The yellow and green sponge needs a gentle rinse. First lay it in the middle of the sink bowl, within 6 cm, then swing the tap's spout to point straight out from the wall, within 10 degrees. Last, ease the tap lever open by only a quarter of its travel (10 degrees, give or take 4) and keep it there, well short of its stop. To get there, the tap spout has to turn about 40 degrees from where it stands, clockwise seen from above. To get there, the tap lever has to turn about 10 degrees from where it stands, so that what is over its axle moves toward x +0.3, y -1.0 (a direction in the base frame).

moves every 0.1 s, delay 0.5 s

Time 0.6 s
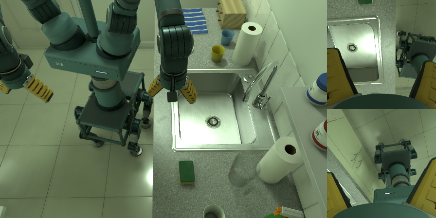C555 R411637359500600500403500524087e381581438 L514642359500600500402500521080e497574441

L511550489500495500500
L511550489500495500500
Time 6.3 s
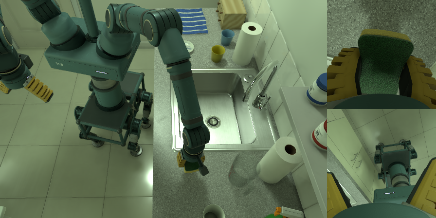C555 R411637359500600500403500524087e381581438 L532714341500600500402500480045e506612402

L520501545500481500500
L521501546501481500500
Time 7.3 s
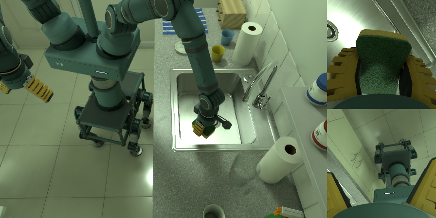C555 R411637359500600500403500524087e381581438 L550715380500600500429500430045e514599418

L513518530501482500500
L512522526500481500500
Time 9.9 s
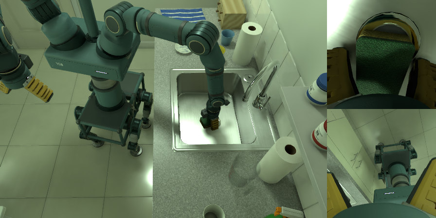C555 R411637359500600500403500524087e381581438 L568770420500600500535500407070e541641425

L500449495504496494500
L501448490505496494500
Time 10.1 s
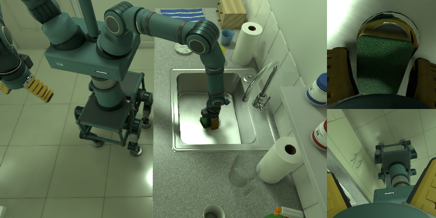C555 R411637359500600500403500524087e381581438 L568768420500600500535500406070e541640425

L502448486505496493500
L503451482504495493500
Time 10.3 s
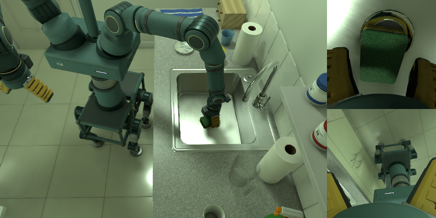C555 R411637359500600500403500524087e381581438 L568762420502600501536500407070e540635424

L504451478504495493500
L504451475505496493500
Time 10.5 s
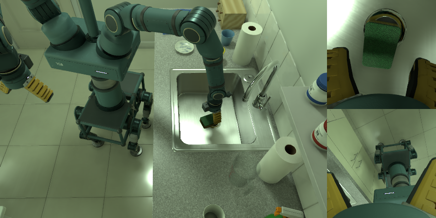C555 R411637359500600500403500524087e381581438 L568751419506600503539500408070e536626422

L504452474505496493500
L504452474505495493500
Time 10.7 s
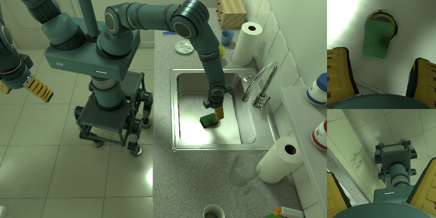C555 R411637359500600500403500524087e381581438 L568739417510599506542502409070e528617417

L504452474505495493500
L504453475505496493500
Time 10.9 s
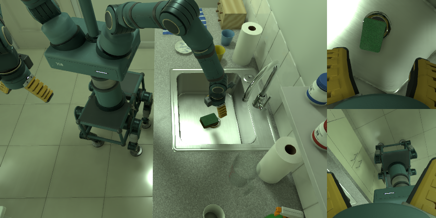C555 R411637359500600500403500524087e381581438 L569728413515598509545501411070e519610413

L504452474505496493500
L504452474504496493500
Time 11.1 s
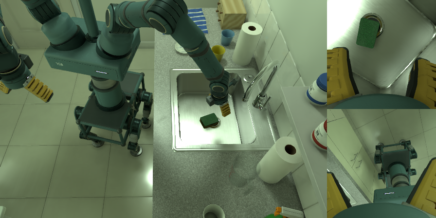C555 R411637359500600500403500524087e381581438 L569718407520597513548502412070e509605408

L505452475504496493500
L508452478505496492500
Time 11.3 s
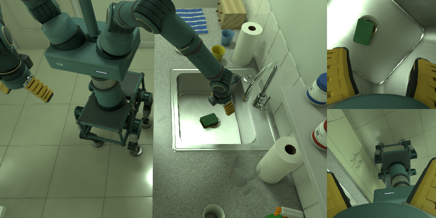C555 R411637359500600500403500524087e381581438 L570707402524595517551502414070e500602405

L513453483505495492484
L522459496506495492500
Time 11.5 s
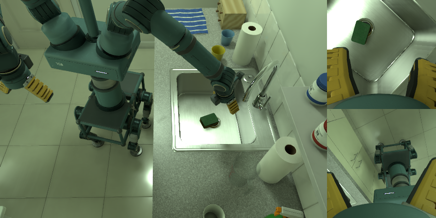C555 R411637359500600500403500524087e381581438 L571697397528593521554503416070e493600403

L530468510506495492500
L531485518504496494500
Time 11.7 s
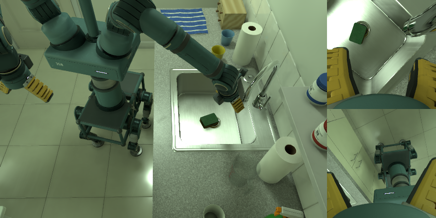C555 R411637359500600500403500524087e381581438 L572686391532591524557502418070e487599401

L526498519502498496500
L518503515
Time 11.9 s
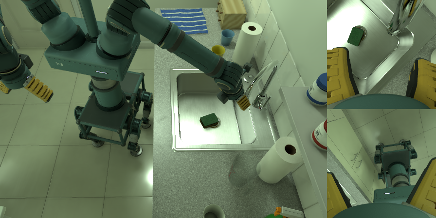C555 R411637359500600500403500524087e381581438 L574675387537588529560501420070e483599400

L511504510500500499461
L506503505
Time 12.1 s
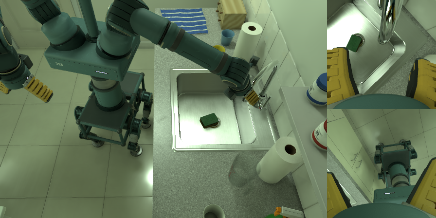C555 R410637359500600500403500524087e381581438 L579667387541585534563501422070e483600399

hold
hold
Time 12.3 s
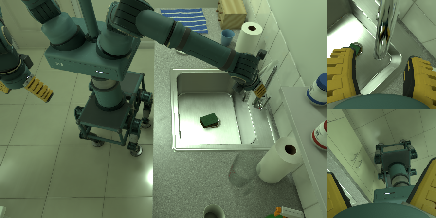C555 R411637359500600500403500524087e381581438 L585665392543583537565500424056e486602399

L497500505500505500500
L493500510500510500500
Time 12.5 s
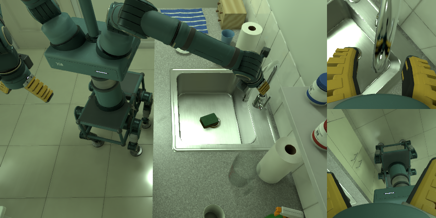C555 R411637359500600500403500524087e381581438 L589665395543582538565500424051e489603399

L490500516500514500500
L489500520500516500500
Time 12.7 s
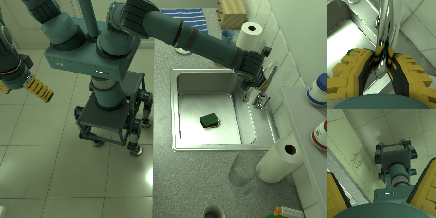C555 R411637359500600500403500524087e381581438 L590666395544582537566500424020e490603399

L489500523500517500500
L490500524500518500500
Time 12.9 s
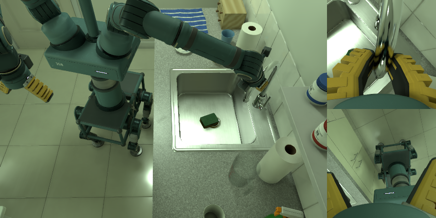C555 R411637359500600500403500524087e381581438 L590666396544582537565499424020e490603399

L492500525500518500500
L494500525500518501500
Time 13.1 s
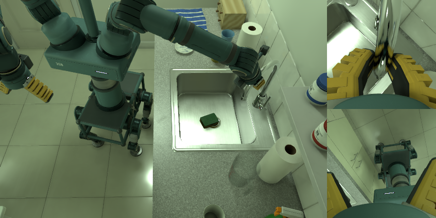C555 R411637359500600500403500524087e381581438 L588666398547582533557500418020e488600401

L496499525500518501500
L498500524500517500500
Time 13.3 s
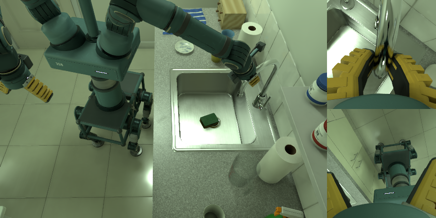C555 R410637359500600500403500524087e381581438 L585666402551582526546500411020e485593406

L500500519500514500500
L501500514500511500526
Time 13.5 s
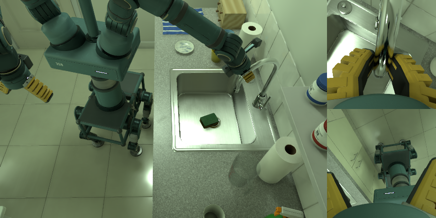C555 R410637359500600500403500524087e381581438 L582666408555582519533500406020e484587412

L501500508
hold
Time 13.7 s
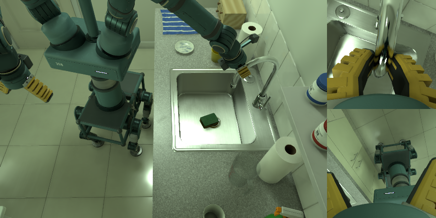C555 R410637359500600500403500524087e381581438 L581666413556582511520500402020e484581420

L502500500
L502500500500500500500
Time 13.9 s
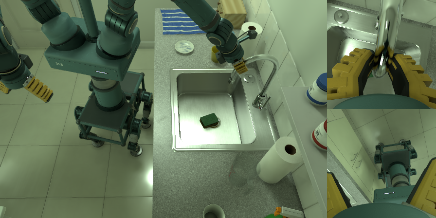C555 R410637359500600500403500524087e381581438 L580666418557582504507500400020e486576429

hold
hold
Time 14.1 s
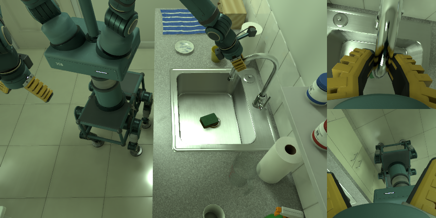C555 R411637359500600500403500524087e381581438 L580666421557582500500500400020e488573435

hold
hold
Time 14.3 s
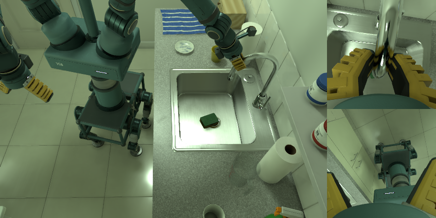C555 R411637359500600500403500524087e381581438 L580666421557582500500500400024e488573436

L500500500
hold
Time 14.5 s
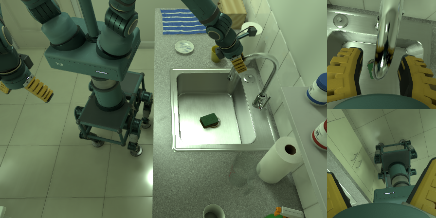C555 R411637359500600500403500524087e381581438 L581666421557582500499500400047e488573436

hold
L495498500
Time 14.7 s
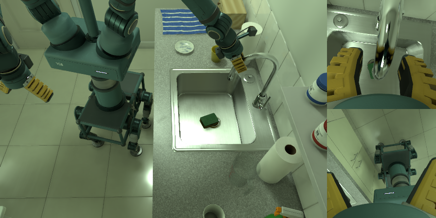C555 R411637359500600500403500524087e381581438 L581666421557582500500500400047e488573436

L488495500
L478491496
L473489489500499499500
L482496474501496496500
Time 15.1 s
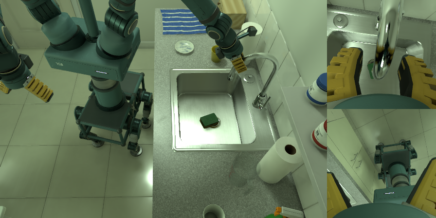C555 R411637359500600500403500524087e381581438 L581666421557582500500500400047e488573436

L496507460502492494476
L510518456502490493500
